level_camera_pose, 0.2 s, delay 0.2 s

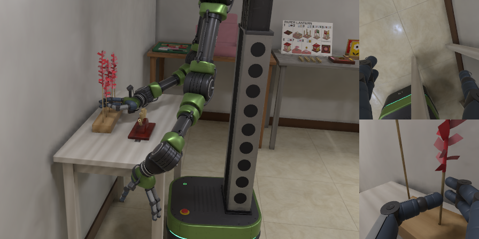R -290 567 1558, -83 1 -56, -56 -3 83, 10, tips 0 22 122, 12 49 147, -12 49 147. L -106 768 1120, -12 99 -2, -85 -9 52, 126, tips 0 75 145, 12 -74 147, -12 -74 147. Camera 1381, 2 36 93, 100 -4 0
R428642640417501444444497583010t500500500i500500500m500500500 L473692530488599498415491552126t500500500i500500500m500500500

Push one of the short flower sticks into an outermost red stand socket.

R427642639417501444444497583007t500500499i500492500m500492500
